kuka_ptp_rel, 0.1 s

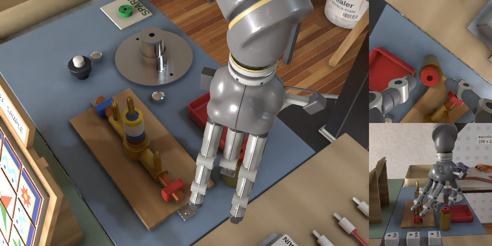R joints -3 29 2 104 -17 55 -42, 596 48 944, 0 0 -100, 83 56 0, 47, tips 0 -36 176, 30 120 161, 0 34 178, -30 119 162. Torso joints 757. Camera 890 298 1515, -36 -47 -80, -80 60 0

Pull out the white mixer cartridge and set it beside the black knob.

PTP_REL {A1 0.53, A2 -0.35, A3 -0.81, A4 -1.94, A5 -0.30, A6 2.61, A7 0.47}
GRIP(45.9)
